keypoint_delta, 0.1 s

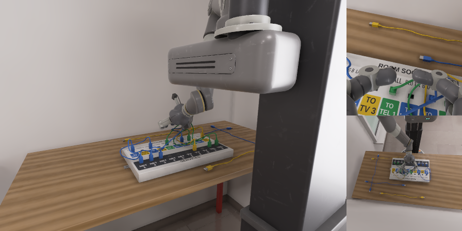R -27 267 922, -48 54 69, 80 -4 60, 22, tips 0 -23 157, 30 124 157, 0 22 160, -30 87 181. Base. Camera 404, 0 23 97, 100 1 0

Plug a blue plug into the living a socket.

R509502517501496504491491501t500499501i500500501m500500500r500552458 B500500500
